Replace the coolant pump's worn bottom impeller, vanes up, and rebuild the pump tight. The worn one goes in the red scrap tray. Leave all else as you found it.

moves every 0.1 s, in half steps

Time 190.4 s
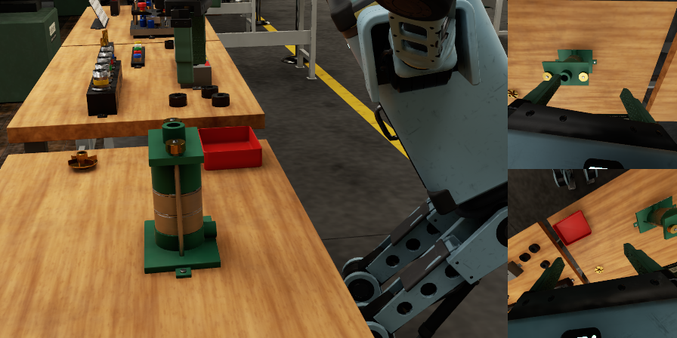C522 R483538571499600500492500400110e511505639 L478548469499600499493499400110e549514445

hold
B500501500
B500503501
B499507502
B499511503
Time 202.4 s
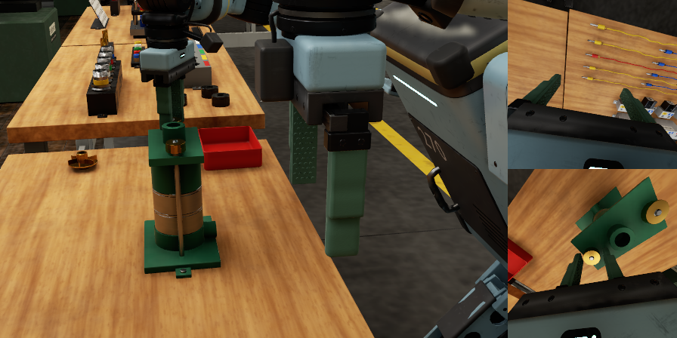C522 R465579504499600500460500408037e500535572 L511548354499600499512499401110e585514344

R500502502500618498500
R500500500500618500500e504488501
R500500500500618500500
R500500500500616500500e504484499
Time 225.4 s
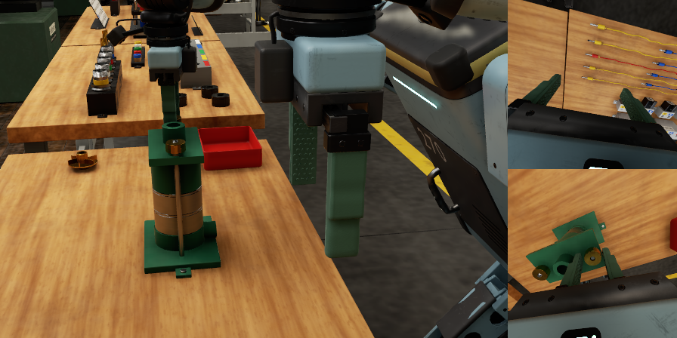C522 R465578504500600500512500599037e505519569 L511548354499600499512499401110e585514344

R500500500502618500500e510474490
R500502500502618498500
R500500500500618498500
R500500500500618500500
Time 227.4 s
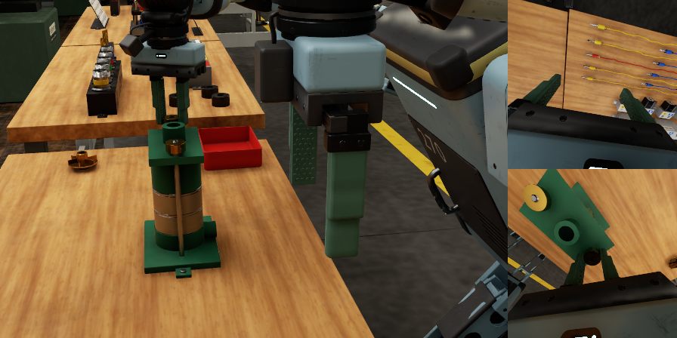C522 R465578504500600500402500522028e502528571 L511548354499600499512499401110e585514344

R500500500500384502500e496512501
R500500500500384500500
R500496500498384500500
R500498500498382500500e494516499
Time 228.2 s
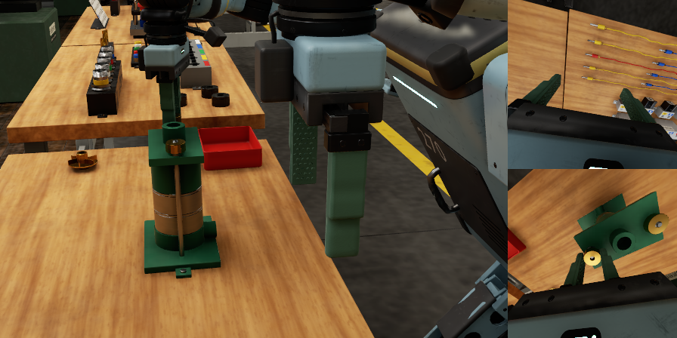C522 R465578504500600500499500400028e500534571 L511548354499600499512499401110e585514344

R500498500500382500500
R500500500500408500500e498508500
R500502500500458500500
R500498500500488500500
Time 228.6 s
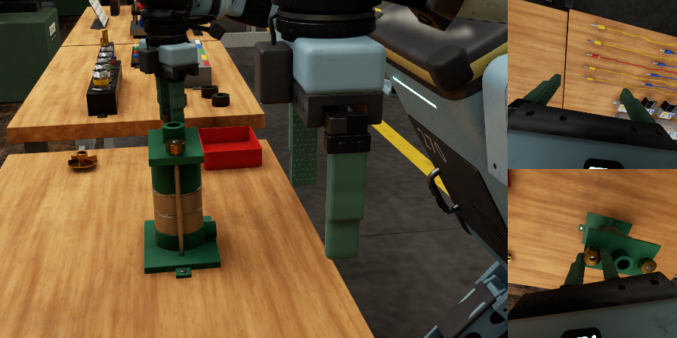C522 R465578504500600500558500419028e499536571 L511548354500600499512499401110e585514344

hold
R500500500
R500494500500502500490
R502480500500504500500
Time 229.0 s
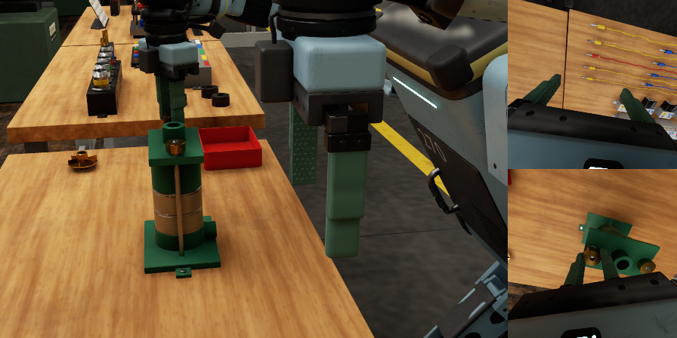C522 R465577504500600500559500419028e499536571 L511548354499600499512499401110e585514344

R516468503500522500500
R541464509500556500500
R563478514500580500500e525466534
R572508518500590498500e528472541
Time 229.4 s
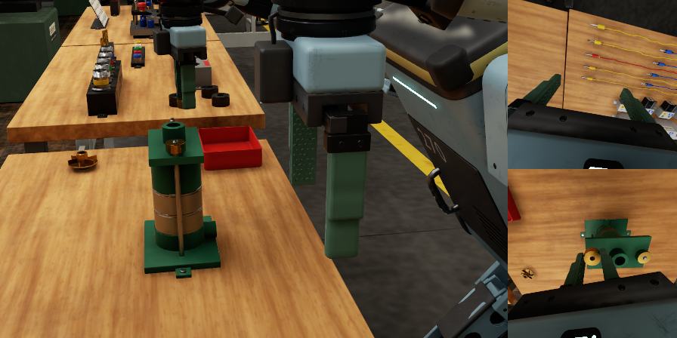C522 R473571505499600500525500403028e503531575 L511548354499600499512499401110e585514344

R569532519500594498500e525488542
R563550520500596498500
R557558519500596498500
R552564516500598498500
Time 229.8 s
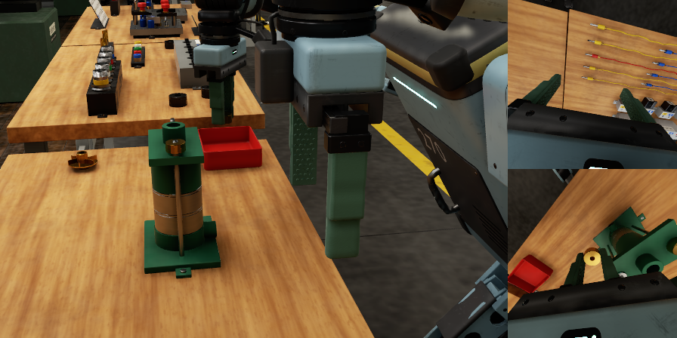C522 R487581509500600500456500410028e507531583 L511548354500600499512499401110e585514344

R550572515500602500500e511512523
R546576516500600500500e510514521
R540576515500600500500e506520520
R534580514500602498500e501526515
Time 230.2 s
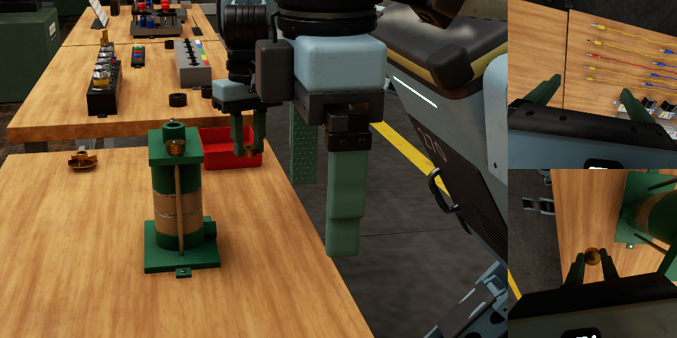C522 R497597512500600500406500465028e509535588 L511548354499600499512499401110e585514344

R528582512500602498500e498530510
R520584511500602500500e495536505
R510586508502602500500e490542500
R493574505500588500500e490536492
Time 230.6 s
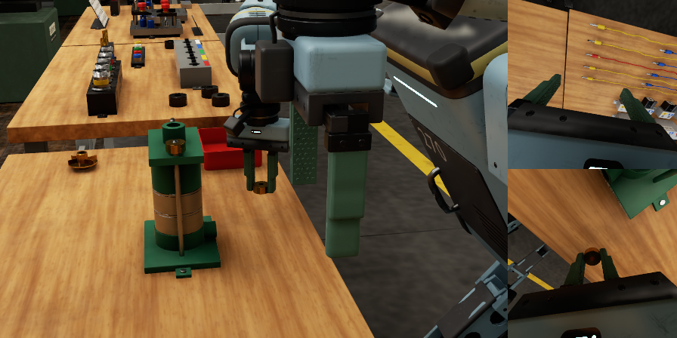C522 R502616515500600500409500541028e508543589 L511548354499600499512499401110e585514344

R480560500500568500500e490528492 Le502502500
R482542498500542500500
R492526498
R498518500
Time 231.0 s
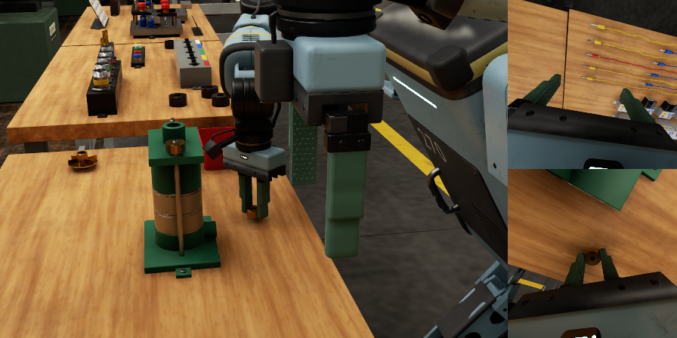C522 R499626515500600500427500569028e506548588 L511548354499600499512499401110e585514344

R500514500
R500510500500500500500
hold
hold
R500504500
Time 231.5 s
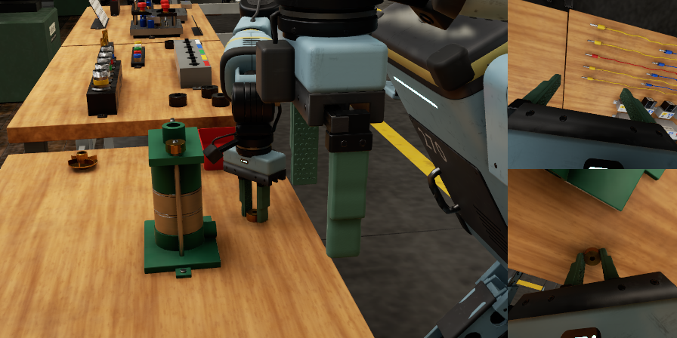C522 R499628515500600500427499569028e506549587 L511548354499600499512499401110e585514344

R500502500500500500514
hold
hold
hold
R500498500
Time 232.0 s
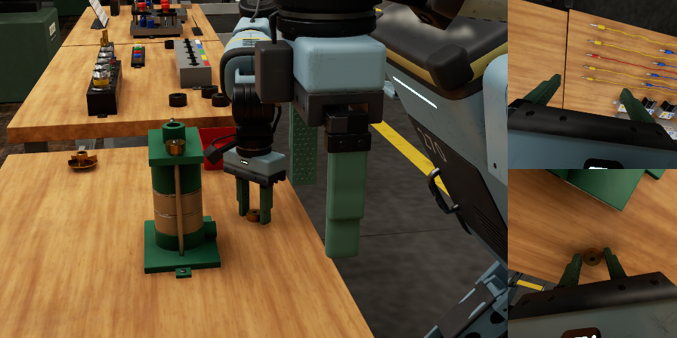C522 R499628515500600500427499569042e506549587 L511548354499600499512499401110e585514344

R502486500500502500500
R506472501500506500500
R524454501500528500500
R541438501500550500500e512466511 Le500500500
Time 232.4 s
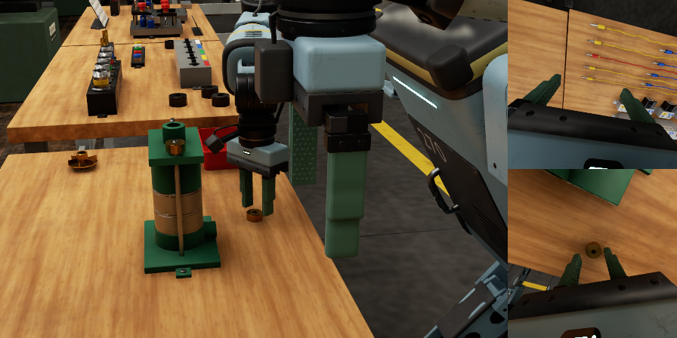C522 R501622515499600500435499576042e507546589 L511548354500600499512499401110e585514344

R540422494500562498500e510452500
R530410486500570498500
R512404474500574498500
R494402464502578498500
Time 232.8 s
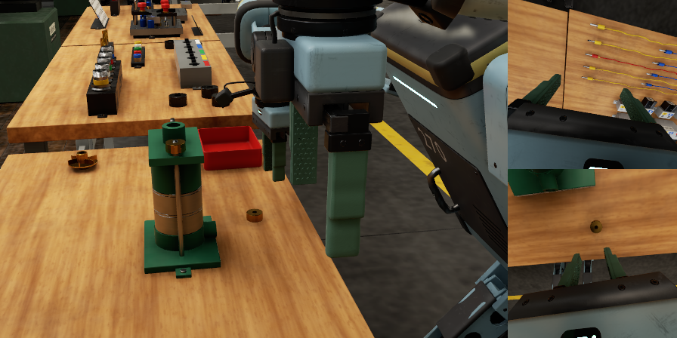C522 R507603512500600500480500598042e509535588 L511548354499600499512499401110e585514344

R473402453502582498500e494434452
R459406444500584500500e496434446
R446412439500586500500e495440439
R438420437500584500500
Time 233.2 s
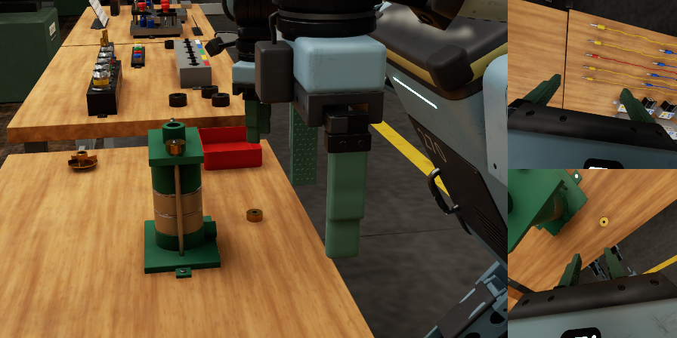C522 R499582500500600500542500591042e507521576 L511548354500600499512499401110e585514344

R428430435500584500500
R422438434502586500500
R417452431502584500500
R417466433500578500500
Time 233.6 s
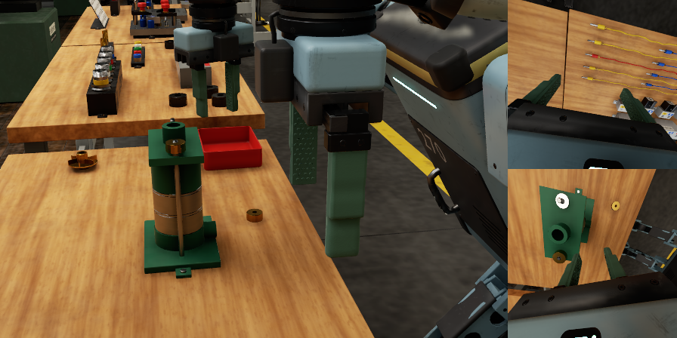C522 R482568486501600501588499547042e505513559 L511548354499600499512499401110e585514344

R426490445500568502500
R444514459500556502500
R466526476500540502500
R484526490500524500500
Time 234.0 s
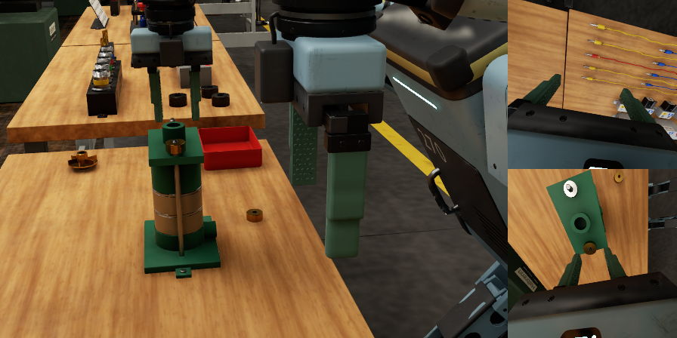C522 R470569477500600501600500506042e503514546 L511548354500600499512499401110e585514344

R495518497500512500500
hold
hold
hold
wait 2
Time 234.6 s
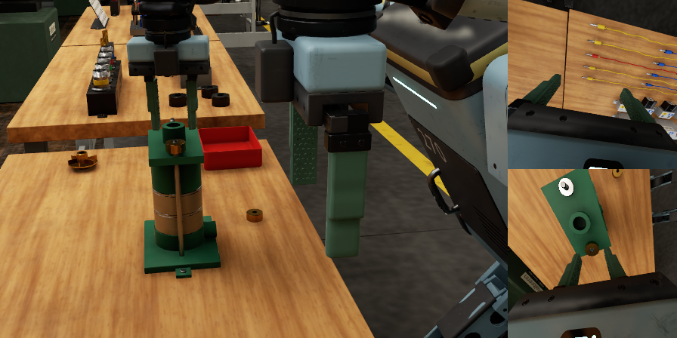C522 R469571476500600500600500500042e502515545 L511548354499600499512499401110e585514344

hold
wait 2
R498510500498494502500
R498520500498490502500
R500528500500488500500
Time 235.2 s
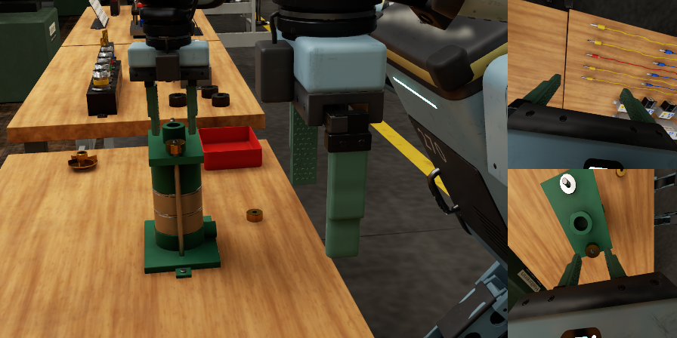C522 R469574476500600500600500505042e502516546 L511548354499600499512499401110e585514344

R500530500500490500500
R500526500e498504502
R500522500
hold
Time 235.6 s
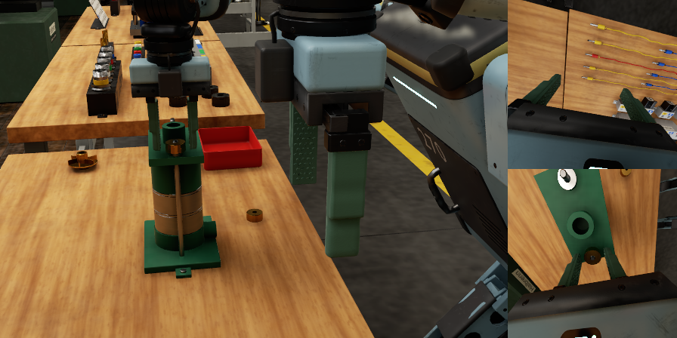C522 R469579476500600500600500509042e501517546 L511548354499600499512499401110e585514344

R500504500
hold
hold
R500500500500450500478
R500500500500400500500
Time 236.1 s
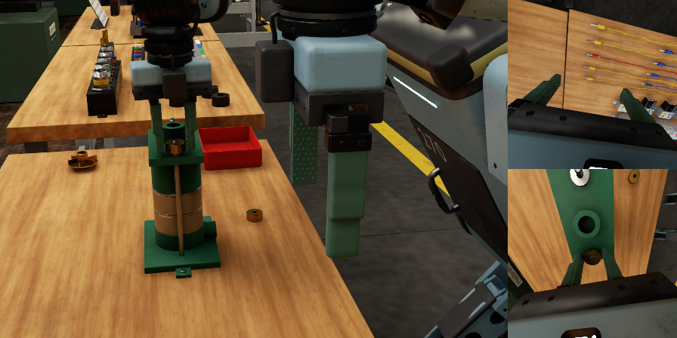C522 R469580476500600500594500534029e500518546 L511548354499600499512499401110e585514344

R500500500500384500500
R498498500498384502500
R498498500498384502500e493516505
R498498500500382502500
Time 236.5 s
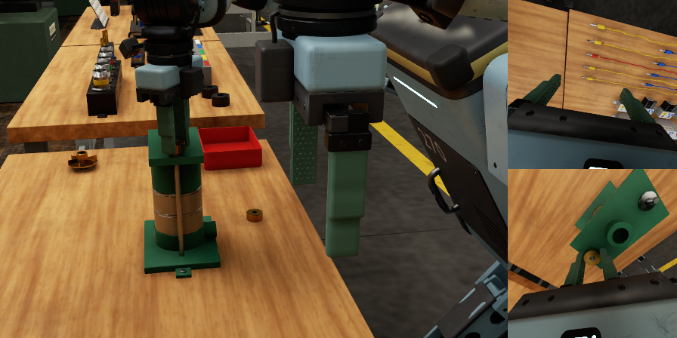C522 R469580476500600500533500594028e498524547 L511548354499600499512499401110e585514344

R498498500500382502500
R498498500498382502500
R498498500498382500500
R498498500498382500500
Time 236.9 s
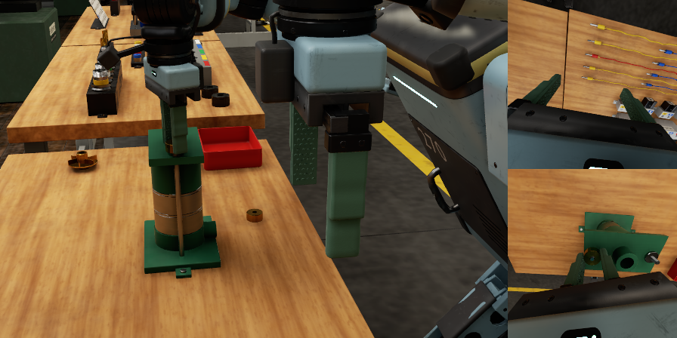C522 R469580476501600501447499585028e496528548 L511548354499600499512499401110e585514344

R498498500498380502500e497510503
R498498500496382501500
R498498498496382499500
R498498498498382500500
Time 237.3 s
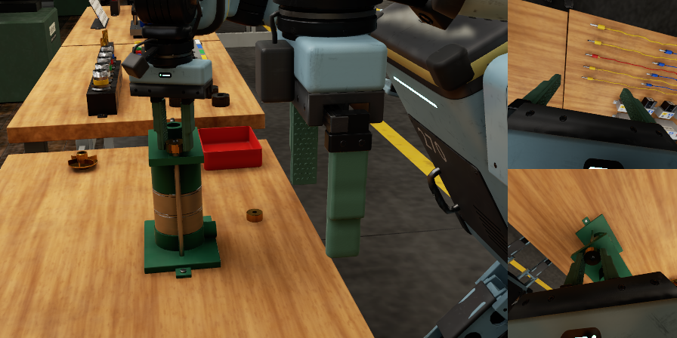C522 R469580476500600501401500512028e495532548 L511548354499600499512499401110e585514344

R498498498498382500500
R498498498498380500500e498510502
R498498498498382500500
R498498498498382500500
